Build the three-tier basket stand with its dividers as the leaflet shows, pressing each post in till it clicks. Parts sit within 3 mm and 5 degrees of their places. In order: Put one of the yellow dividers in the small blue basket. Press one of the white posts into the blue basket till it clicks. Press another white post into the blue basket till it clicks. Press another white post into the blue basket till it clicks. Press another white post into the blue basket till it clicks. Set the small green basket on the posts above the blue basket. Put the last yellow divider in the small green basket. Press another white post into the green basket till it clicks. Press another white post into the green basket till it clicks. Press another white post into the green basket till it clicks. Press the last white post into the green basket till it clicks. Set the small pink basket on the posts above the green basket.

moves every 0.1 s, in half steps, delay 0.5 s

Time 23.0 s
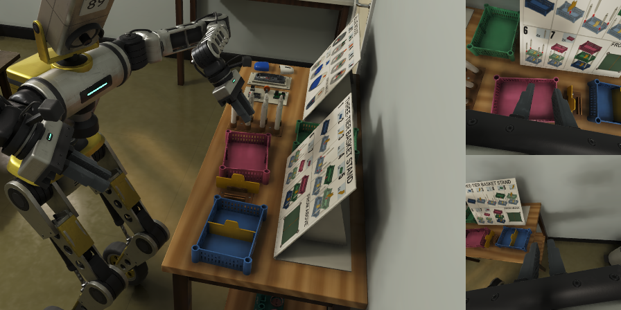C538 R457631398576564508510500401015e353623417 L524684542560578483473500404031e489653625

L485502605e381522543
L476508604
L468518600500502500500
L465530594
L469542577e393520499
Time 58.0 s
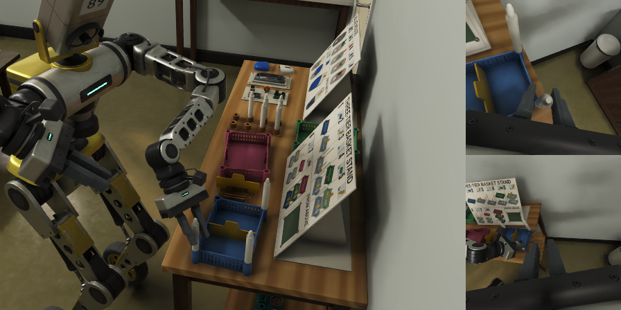C538 R457631398576564508510500401015e353623417 L493708439542578454426500433026e494658532

L471454563500496500500
L472460585500492500500
L484470599500488500500
L497480609502486500503
L512482611502484500500
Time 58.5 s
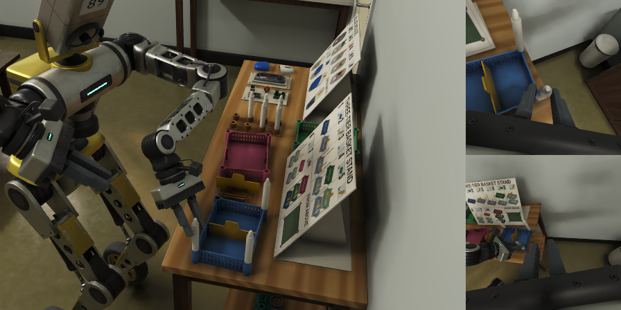C538 R457631398576564508510500401015e353623417 L489701444542578453426500433026e497653536

L524482610502484500500e526482583
L534482608500484500500e521482592
L541482605500482500500
L547480602502480502500
L553476602502480502503
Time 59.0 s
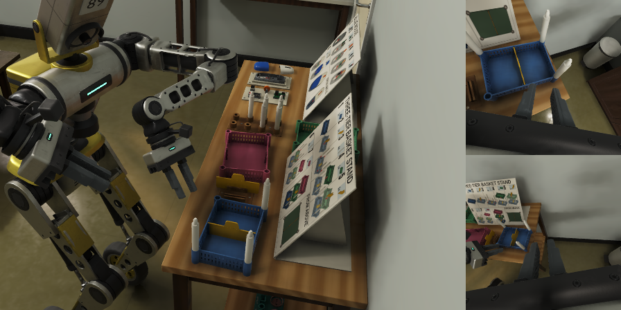C538 R457631398576564508510501401015e353623417 L485693468546578457432500427029e504649552

L556476599502480500500
L556476599502480500500
L556478597500478500500e477494606
L556478597500478500500
L556480599502480500500
